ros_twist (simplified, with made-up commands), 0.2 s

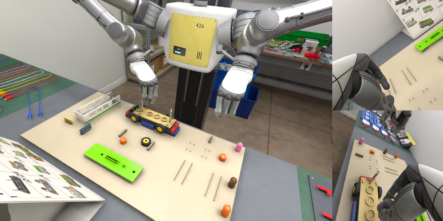R 454 -14 130, 3 4 -100, 47 88 5, 7, tips 16 34 134, 17 64 136, 7 48 68, -11 46 61. L 473 257 185, 0 0 -100, -100 1 0, 5, tips 17 -36 123, 19 -66 124, 6 -47 79, -11 -44 71. Base. Camera 943 293 505, -73 -35 -59, -47 88 6

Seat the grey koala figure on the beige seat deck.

right_twist: {linear: {x: -0.003, y: -0.001, z: -0.119}, angular: {x: 0.00, y: 0.00, z: 0.00}}
right_gripper: {position: 0.000}
right_thumb: {thumb_x: 0.000, thumb_y: 0.000, thumb_z: 0.000}
right_index: {index_x: 0.000, index_y: 0.000, index_z: 0.000}
right_middle: {middle_x: 0.000, middle_y: 0.000, middle_z: 0.000}
right_ring: {ring_x: 0.000, ring_y: 0.000, ring_z: 0.000}
left_twist: {linear: {x: 0.003, y: -0.002, z: -0.001}, angular: {x: 0.00, y: 0.00, z: 0.00}}
left_gripper: {position: 0.005}
left_thumb: {thumb_x: 0.000, thumb_y: 0.000, thumb_z: 0.000}
left_index: {index_x: 0.000, index_y: 0.000, index_z: 0.000}
left_middle: {middle_x: 0.000, middle_y: 0.000, middle_z: 0.000}
left_ring: {ring_x: 0.000, ring_y: 0.000, ring_z: 0.000}
cmd_vel: {linear: {x: 0.000, y: 0.000}, angular: {z: 0.00}}
